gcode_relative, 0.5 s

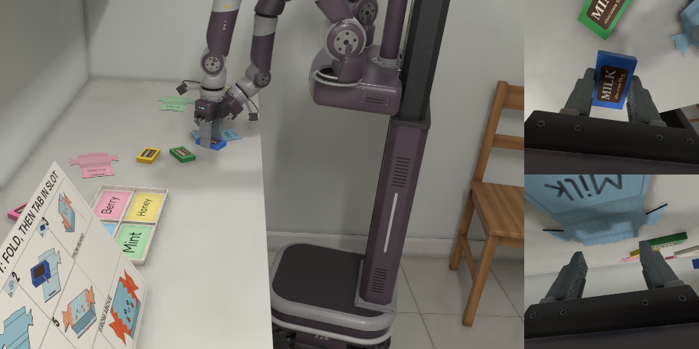R 442 137 40, 58 49 -64, -64 77 1, 70. L 374 280 67, 0 0 -100, -27 -96 0, 43. Base. Camera -63 1649 712, 18 -87 -46, -97 -24 7

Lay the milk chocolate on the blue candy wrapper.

T1 G91 G1 X-56.1 Y-82.6 Z9.7 A-2.6 B3.1 C0.0 S11.1
T2 G91 G1 X5.6 Y-112.2 Z1.9 A-0.1 B0.2 C-19.4 S40.4
